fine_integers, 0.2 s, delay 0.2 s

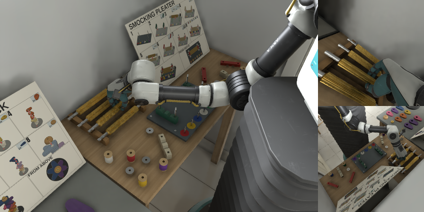R 515 -319 40, -1 0 -100, 78 -62 -1, 18, tips 15 31 124, 23 63 126, 6 64 125, -9 40 58, -21 40 53. Base. Camera 412 418 789, -4 -70 -71, -100 3 3
51471,-31892,4044,-28229,-13642,62,1789,1493,3059,12403,2348,6325,12555,620,6372,12457,-930,3962,5781,-2118,4017,5265,0,0,0

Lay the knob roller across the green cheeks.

45222,-32468,10999,-28463,-13671,-345,275,1707,5105,11650,2169,5044,12139,542,5478,12111,-995,4232,5621,-2115,4106,5084,-3,2,-1
